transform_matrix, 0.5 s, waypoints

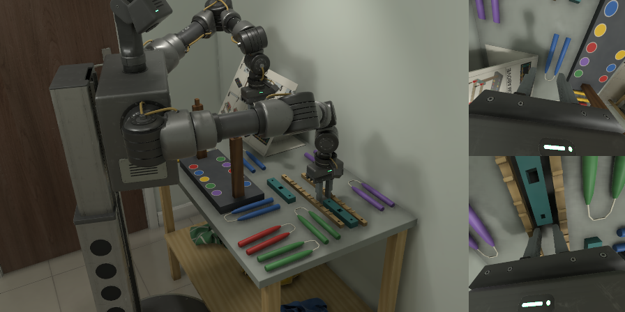R 587 -28 24, 0 0 -100, -95 -30 0, 23. L 440 281 181, 0 1 -100, -96 -29 0, 42. Base. Camera 128 -1279 904, 12 87 -48, 99 -16 -4
right matrix: 0.303 -0.953 -0.001 0.587 -0.953 -0.303 0.000 -0.028 0.000 0.001 -1.000 0.024; gripper: 0.023
left matrix: 0.292 -0.956 0.002 0.440 -0.956 -0.292 0.005 0.281 -0.005 -0.004 -1.000 0.181; gripper: 0.042
base: 0.000 0.000 0.000

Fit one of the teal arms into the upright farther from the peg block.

right matrix: 0.302 -0.953 0.002 0.587 -0.953 -0.302 0.007 -0.028 -0.006 -0.004 -1.000 0.014; gripper: 0.039
